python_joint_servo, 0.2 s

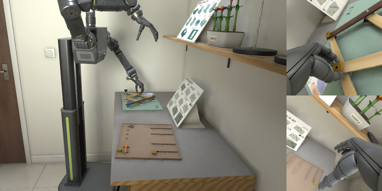R joints -2 123 23 116 -74 62 -141, 454 -306 581, 0 0 -100, 100 0 0, 81, tips 13 -10 103, 18 89 104, 3 90 105, -11 90 102, -24 88 86. L joints -5 79 -50 93 22 -2 46, 343 435 60, 0 0 -100, -95 30 0, 20, tips 13 -21 105, 20 -54 106, 5 -53 105, -8 -34 47, -18 -35 42. Torso joints 915. Base. Camera 552 -1537 657, -8 95 -30, 99 10 3
right.servo_j([-0.029, 2.139, 0.408, 2.025, -1.295, 1.087, -2.454])
right.gripper.move(0.081)
right.move_thumb(0.013, -0.010, 0.103)
right.move_index(0.018, 0.089, 0.104)
right.move_middle(0.003, 0.090, 0.105)
right.move_ring(-0.011, 0.090, 0.102)
right.move_little(-0.024, 0.088, 0.086)
left.servo_j([-0.080, 1.376, -0.867, 1.629, 0.388, -0.029, 0.804])
left.gripper.move(0.020)
left.move_thumb(0.013, -0.021, 0.105)
left.move_index(0.020, -0.054, 0.106)
left.move_middle(0.005, -0.053, 0.105)
left.move_ring(-0.008, -0.034, 0.047)
left.move_little(-0.018, -0.035, 0.042)
torso.move(0.915)
base.move(0.000, 0.000, 0.000)

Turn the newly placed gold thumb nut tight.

right.servo_j([-0.027, 2.138, 0.407, 2.026, -1.295, 1.088, -2.454])
left.servo_j([-0.464, 1.262, -0.384, 1.710, 0.285, -0.242, 0.950])
left.gripper.move(0.024)
left.move_thumb(0.013, -0.019, 0.105)
left.move_index(0.020, -0.056, 0.106)
left.move_middle(0.005, -0.055, 0.105)
left.move_ring(-0.008, -0.034, 0.048)
left.move_little(-0.018, -0.035, 0.043)
